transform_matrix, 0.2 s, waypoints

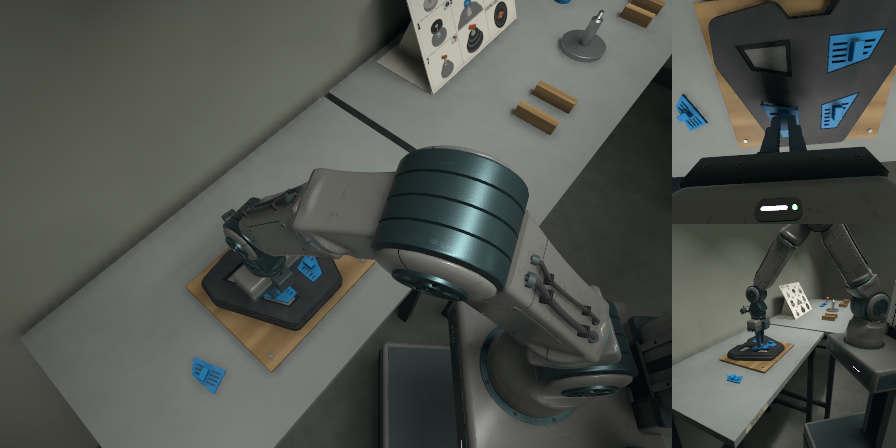R 497 -129 77, -1 0 -100, -64 -77 1, 11. Base. Camera 367 167 843, 3 -49 -87, -100 -5 -1
matrix: 0.772 -0.635 -0.010 0.497 -0.635 -0.772 0.000 -0.129 -0.008 0.006 -1.000 0.077; gripper: 0.011
base: 0.000 0.000 0.000

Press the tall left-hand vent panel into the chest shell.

matrix: 0.772 -0.635 -0.009 0.495 -0.636 -0.772 0.001 -0.127 -0.008 0.006 -1.000 0.068; gripper: 0.000
